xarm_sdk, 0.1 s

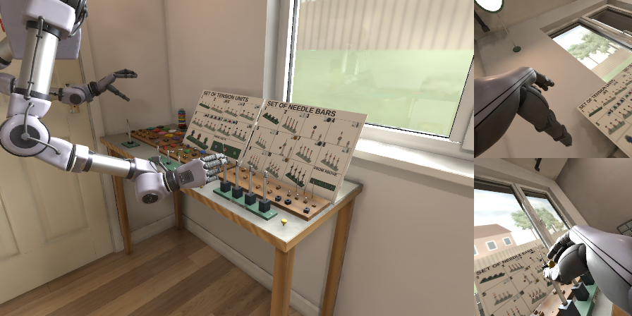R 377 -399 128, 98 20 -1, 18 -85 50, 20, tips 15 29 125, 22 64 125, 5 64 125, -11 40 66, -27 38 60. L 289 257 288, 92 -14 -37, -34 20 -92, 96, tips 15 12 123, 26 -105 124, 5 -106 125, -16 -106 122, -40 -102 103. Base. Camera -10 -1086 434, 52 78 -35, 84 -55 1
right.set_servo_cartesian([376.6, -398.8, 127.9, 91.4, -59.7, 100.2])
right.set_gripper_position(173)
right.move_thumb(15.2, 29.3, 124.7)
right.move_index(21.9, 63.8, 125.4)
right.move_middle(5.0, 63.9, 125.0)
right.move_ring(-11.3, 40.2, 65.7)
right.move_little(-27.0, 37.6, 59.6)
left.set_servo_cartesian([288.8, 257.3, 288.3, -112.0, 7.8, -102.1])
left.set_gripper_position(850)
left.move_thumb(15.0, 12.0, 123.1)
left.move_index(25.9, -105.5, 124.4)
left.move_middle(5.0, -106.2, 125.3)
left.move_ring(-16.1, -106.3, 121.7)
left.move_little(-39.7, -102.0, 103.2)
base.move(0.0, 0.0, 0.0)

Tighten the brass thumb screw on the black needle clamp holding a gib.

right.set_servo_cartesian([376.9, -396.6, 128.3, 89.5, -33.2, 101.7])
right.move_thumb(15.3, 29.3, 124.8)
right.move_index(21.6, 63.5, 125.6)
right.move_middle(5.0, 63.9, 124.9)
right.move_ring(-11.5, 40.2, 65.8)
right.move_little(-27.1, 37.9, 59.3)
left.set_servo_cartesian([288.9, 257.0, 288.3, -112.1, 7.8, -102.1])
left.move_thumb(15.0, 11.9, 123.1)
left.move_index(25.9, -105.4, 124.4)
base.move(-0.2, -0.3, 0.0)
